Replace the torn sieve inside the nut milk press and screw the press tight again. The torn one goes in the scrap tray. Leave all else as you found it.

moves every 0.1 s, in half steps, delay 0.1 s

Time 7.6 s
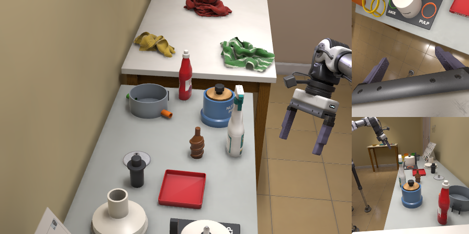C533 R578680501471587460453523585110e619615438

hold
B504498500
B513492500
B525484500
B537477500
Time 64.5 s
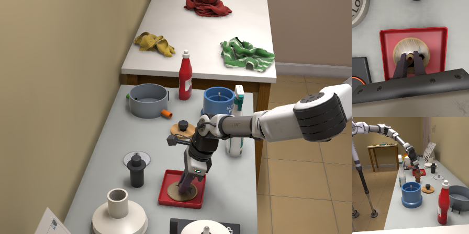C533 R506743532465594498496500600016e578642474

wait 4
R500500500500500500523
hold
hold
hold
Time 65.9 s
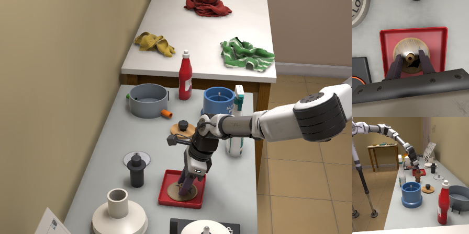C533 R506743532465594498496501600039e578642474

R500474500
R498462504
R496456513
R485464539501498498500
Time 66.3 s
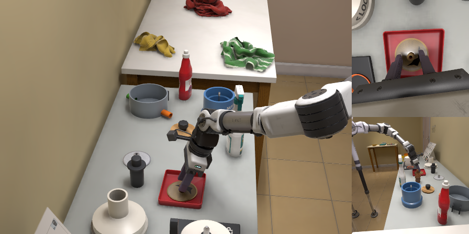C533 R506738532465594498495501600039e579639473

R473474563
R463486582500496500500
R457490590499494502500
R445492589499492502500
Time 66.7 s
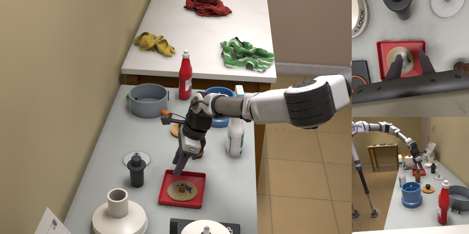C533 R501732544466594498494500600039e571638481

R432492578499492502500
R422494566501490503500
R414496556500488504500
R418504544500488504500
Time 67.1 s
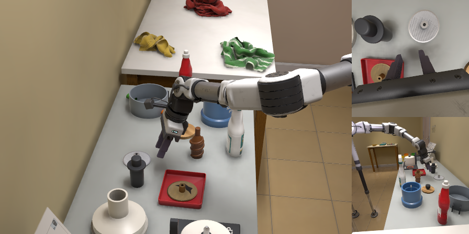C533 R487730561465593495487500599039e560641498

R429512534498490504500
R454520520499492502500
R478520509501494503500
R493512501
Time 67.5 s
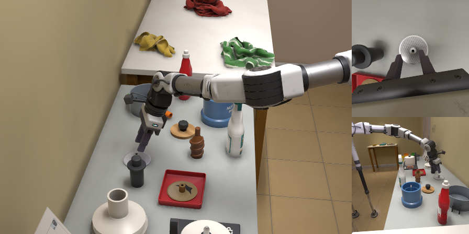C533 R473732569464593492479501598039e554647514

R498504499
hold
hold
R495508502
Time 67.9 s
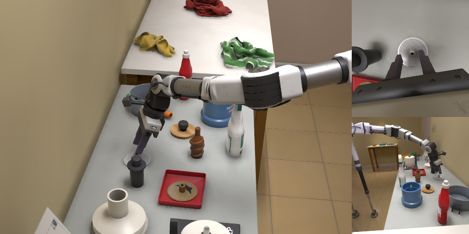C533 R472734570463593492478500598039e554648514

R492518503
R494532504
R496538503
R499536502
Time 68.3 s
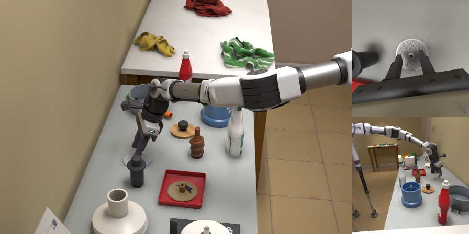C533 R471739570463593492478500598039e554651517

R500526500
R501514498
hold
R498500499
